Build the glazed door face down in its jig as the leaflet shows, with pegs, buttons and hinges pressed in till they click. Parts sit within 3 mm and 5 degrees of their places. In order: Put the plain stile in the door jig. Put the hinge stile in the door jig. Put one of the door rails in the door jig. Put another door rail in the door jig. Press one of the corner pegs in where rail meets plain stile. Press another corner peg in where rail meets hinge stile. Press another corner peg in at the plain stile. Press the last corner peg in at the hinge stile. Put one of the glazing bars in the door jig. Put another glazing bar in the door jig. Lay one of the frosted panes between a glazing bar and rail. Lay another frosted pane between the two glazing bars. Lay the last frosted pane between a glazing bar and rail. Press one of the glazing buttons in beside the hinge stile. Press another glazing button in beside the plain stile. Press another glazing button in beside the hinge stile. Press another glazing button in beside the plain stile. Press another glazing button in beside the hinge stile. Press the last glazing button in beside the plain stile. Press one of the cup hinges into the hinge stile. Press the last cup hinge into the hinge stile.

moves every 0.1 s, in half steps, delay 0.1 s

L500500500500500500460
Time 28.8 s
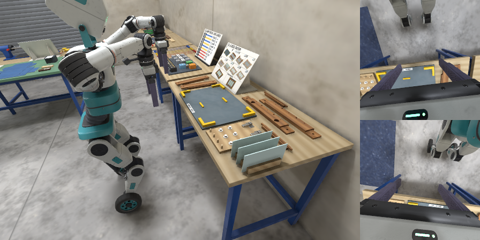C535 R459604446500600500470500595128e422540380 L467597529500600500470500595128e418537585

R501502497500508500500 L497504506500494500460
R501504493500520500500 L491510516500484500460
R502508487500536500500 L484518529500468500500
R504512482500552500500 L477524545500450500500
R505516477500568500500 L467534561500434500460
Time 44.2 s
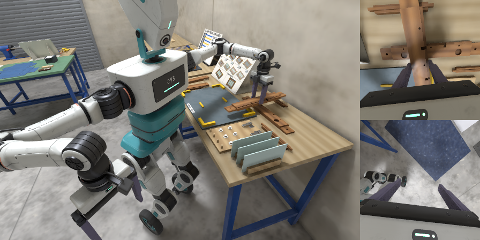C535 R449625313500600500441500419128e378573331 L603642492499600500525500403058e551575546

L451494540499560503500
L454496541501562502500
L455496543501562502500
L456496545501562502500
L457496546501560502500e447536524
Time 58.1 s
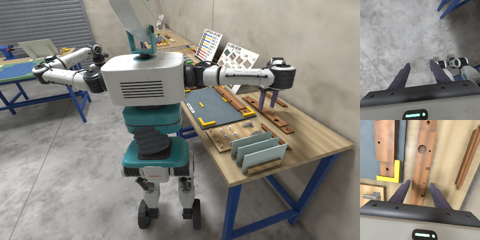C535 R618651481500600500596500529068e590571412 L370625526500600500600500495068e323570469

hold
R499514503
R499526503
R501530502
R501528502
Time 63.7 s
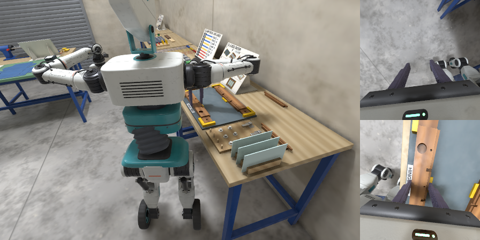C535 R515653507501600500596500529058e584583479 L370625526500600500600500495068e323570469

R499510498
hold
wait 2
R498500501500500500514
R498500501500500500510
hold
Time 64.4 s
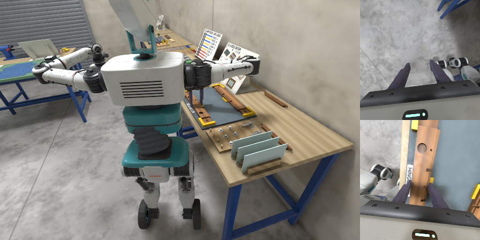C535 R515654507500600500596500529058e584584479 L370625526500600500600500495068e323570469

hold
hold
hold
R502492499
R500476500
R505458502
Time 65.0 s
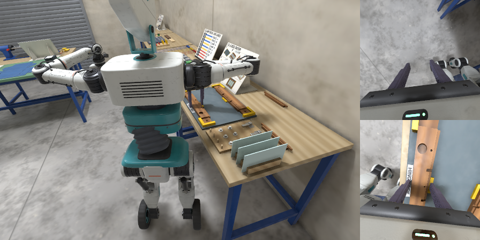C535 R515654507500600500596500529068e584583479 L370625526500600500600500495068e323570469

R518440504500504500500
R541436512500510500500e519466469
R569442522500518500500
R588450527500524500500
R598450529500526500500
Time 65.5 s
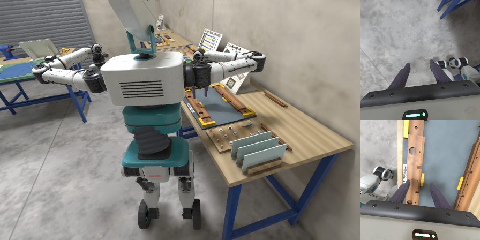C535 R526638511500600500598500519068e590576468 L370625526500600500600500495068e323570468

R598452529500526500500
R591456528499524498500
R574464523499518498500
R552476515499512498500
R530486509501508497500
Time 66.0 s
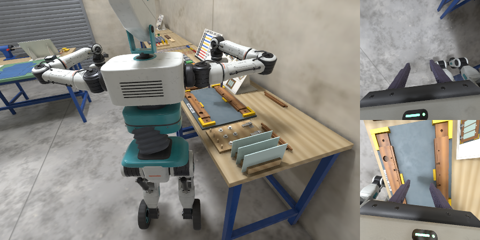C535 R550626518499600500600501498068e593574458 L370625526500600500600500495068e323570468

hold
hold
R500500500500500500500
hold
hold
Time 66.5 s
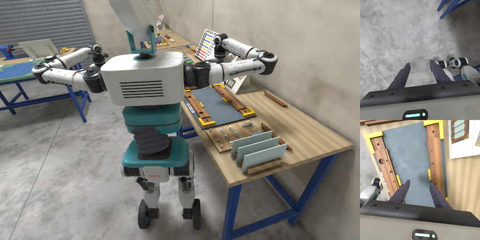C535 R552625519500600500600500496068e593573458 L370625526500600500600500495068e323570468

B500500498
B500500493
B500500485
B499500477
B498500470
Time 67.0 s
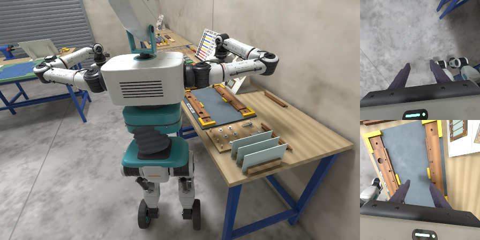C535 R555625516500600500600500492068e594573452 L373625529500600500600500492068e325570474

R501500497 L503500501 B498500463
B499500456
B499500450
B498500444
B497500438
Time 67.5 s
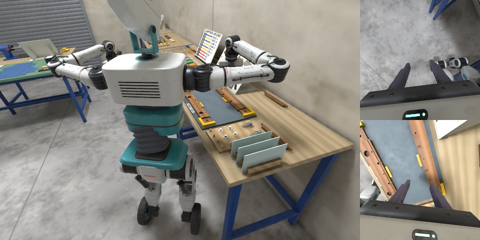C535 R566625500500600500598500478068e596573433 L388625539500600500598500478068e332570490

R502500499 B497500433
R502500499 B497500429
L501500502 B497500426
B497501423
B497501420
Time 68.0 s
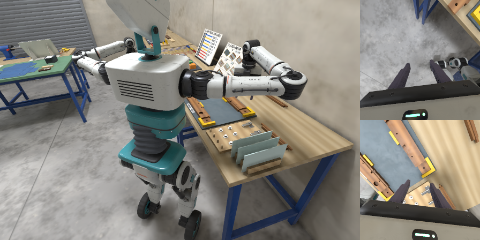C535 R580625468500600500589500454068e592574395 L418625552500600500589500454068e352570519

B497500418
B497500418
B497500418
B497500418
B497500419
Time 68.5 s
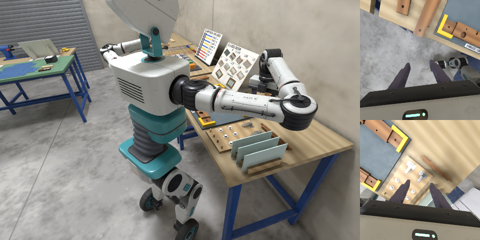C535 R585625422500600500568500427068e569573346 L461625556500600500568500427068e392570550

B497501421
B497501424
B497500428
B498500432
B498500436
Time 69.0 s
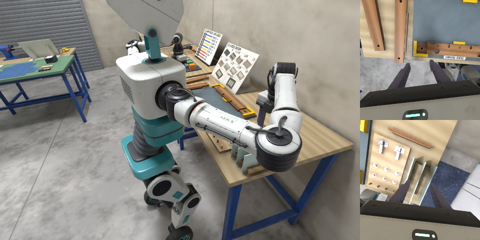C535 R577625384500600500544500410068e540573316 L497625548500600500544500410068e428570562

B498500442
B498500448
B498500454
L498500501 B498500460
R501500502 B499500467
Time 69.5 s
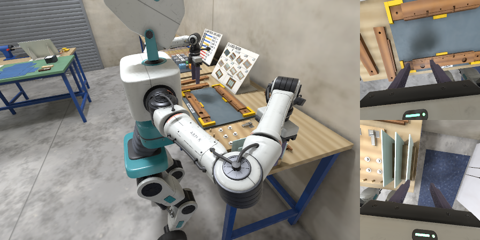C535 R565625359500600500525500403068e517573301 L520625536500600500525500403068e453570564

B499500475
B499500482
R501500502 L498500501 B500500490
hold
hold
